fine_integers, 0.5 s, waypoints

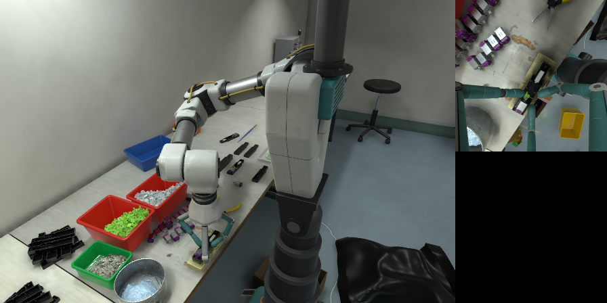R 219 117 12, 3 0 -100, -100 0 -3, 27, tips 0 -21 167, 16 11 167, -17 11 166. Base. Camera -105 569 657, 42 -76 -50, -88 -47 -2
21871,11671,1185,-22038,22086,-419,2710,0,-2072,16696,1613,1064,16670,-1669,1064,16627,0,0,0

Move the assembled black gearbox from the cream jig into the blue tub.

21410,12104,985,-21755,21794,-999,2439,0,-1840,16539,1584,911,16607,-1665,962,16610,24,2,1
